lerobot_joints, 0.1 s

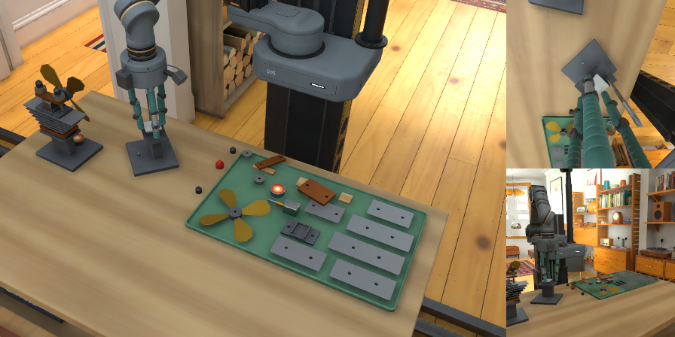R joints 94 -85 34 99 -14 55 16, 426 -216 112, -1 1 -100, -65 -76 0, 46. Torso joints 786. Base. Camera 1233 449 899, -67 -32 -67, -45 89 3
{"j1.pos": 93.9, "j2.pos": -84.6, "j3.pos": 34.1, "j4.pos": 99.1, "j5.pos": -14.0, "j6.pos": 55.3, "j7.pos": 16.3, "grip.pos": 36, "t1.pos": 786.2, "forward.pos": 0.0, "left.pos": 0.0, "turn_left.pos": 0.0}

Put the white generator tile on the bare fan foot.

{"j1.pos": 94.0, "j2.pos": -84.7, "j3.pos": 34.4, "j4.pos": 99.2, "j5.pos": -13.9, "j6.pos": 54.9, "j7.pos": 16.9, "grip.pos": 30, "t1.pos": 786.2, "forward.pos": 0.0, "left.pos": 0.0, "turn_left.pos": 0.0}
